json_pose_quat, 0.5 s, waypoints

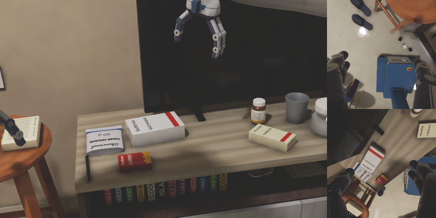R 461 -384 292, 19 -3 -98, -98 1 -19, 111, tips 0 -65 146, 12 63 147, -12 63 147. L 546 225 234, 0 0 -100, 0 -100 0, 126, tips 0 75 145, 12 -74 147, -12 -74 147. Camera -125 562 647, 54 -72 -44, -81 -58 -4
{"right": {"position": [0.461, -0.384, 0.292], "rotation": [0.057, -0.699, 0.708, -0.080], "gripper": 0.111, "thumb": [0.000, -0.065, 0.146], "index": [0.012, 0.063, 0.147], "middle": [-0.012, 0.063, 0.147]}, "left": {"position": [0.546, 0.225, 0.234], "rotation": [0.001, 1.000, 0.000, -0.001], "gripper": 0.126, "thumb": [0.000, 0.075, 0.145], "index": [0.012, -0.074, 0.147], "middle": [-0.012, -0.074, 0.147]}}

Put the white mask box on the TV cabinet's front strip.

{"right": {"position": [0.507, -0.361, 0.260], "rotation": [0.068, -0.936, 0.330, -0.099], "gripper": 0.113, "thumb": [0.000, -0.066, 0.145], "index": [0.012, 0.064, 0.147], "middle": [-0.012, 0.064, 0.147]}, "left": {"rotation": [0.001, 1.000, 0.000, 0.000]}}
